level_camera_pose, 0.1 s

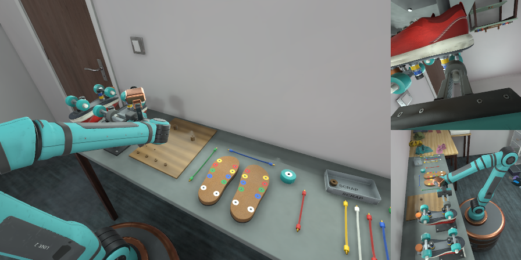R -354 418 693, -86 0 51, -51 1 -86, 17. Camera 1413, -3 59 81, 100 5 0
R412604423414500551449501414017

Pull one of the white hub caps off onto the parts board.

R412605423414500551449501414000
